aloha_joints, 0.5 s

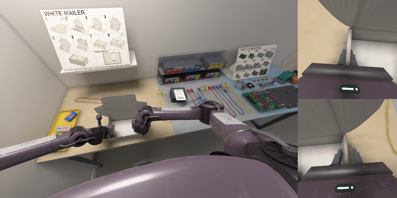R joints 50 25 -86 102 -63 -71 151, 446 -33 37, 56 -5 -83, -9 -100 0, 33. L joints 64 58 -109 114 -20 -48 112, 453 188 22, 55 -5 -83, -8 -100 0, 9. Torso joints 832. Base. Camera 126 -16 687, 61 -14 -78, -22 -98 0
[1.118, 1.011, -1.908, 1.998, -0.349, -0.841, 1.959, 0.09, 0.868, 0.438, -1.495, 1.784, -1.100, -1.234, 2.637, 0.30, 0.832, 0.000, 0.000, 0.000]

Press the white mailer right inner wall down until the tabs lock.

[1.105, 1.001, -1.948, 1.981, -0.241, -0.848, 1.892, 0.08, 0.901, 0.443, -1.583, 1.767, -0.971, -1.226, 2.584, 0.24, 0.832, 0.000, 0.000, 0.000]
